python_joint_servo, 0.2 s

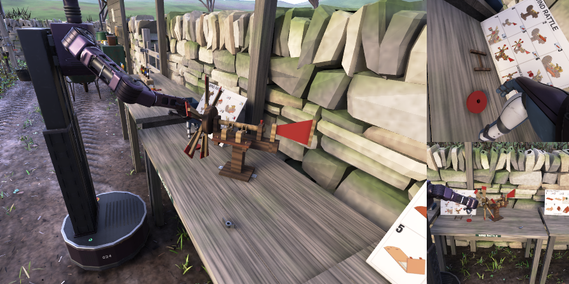R joints 46 45 -70 75 58 -37 -11, 543 -237 89, 4 -22 -97, 77 63 -11, 73, tips 13 -4 105, 20 82 106, 5 82 105, -9 34 56, -18 33 50. Torso joints 806. Base. Camera 243 -1353 617, 31 84 -44, 94 -33 3
arm.servo_j([0.796, 0.792, -1.228, 1.313, 1.005, -0.654, -0.192])
arm.gripper.move(0.073)
arm.move_thumb(0.013, -0.004, 0.105)
arm.move_index(0.020, 0.082, 0.106)
arm.move_middle(0.005, 0.082, 0.105)
arm.move_ring(-0.009, 0.034, 0.056)
arm.move_little(-0.018, 0.033, 0.050)
torso.move(0.806)
base.move(0.000, 0.000, 0.000)

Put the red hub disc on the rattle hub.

arm.servo_j([0.772, 0.757, -1.192, 1.224, 1.145, -0.589, -0.224])
arm.move_index(0.020, 0.083, 0.105)
arm.move_ring(-0.009, 0.034, 0.055)
arm.move_little(-0.017, 0.033, 0.050)
